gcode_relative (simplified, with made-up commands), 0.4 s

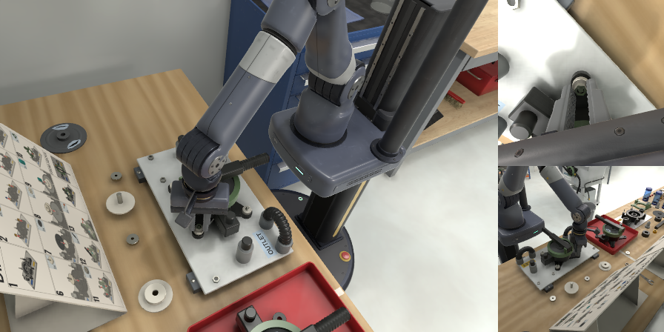R 494 142 35, -1 1 -100, 88 -47 -1, 17. Base. Camera 709 546 740, -42 -53 -74, -86 50 13

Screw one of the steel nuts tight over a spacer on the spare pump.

G91 G1 X1.9 Y2.3 Z5.6 A-0.1 B-0.3 C48.4 S17.3
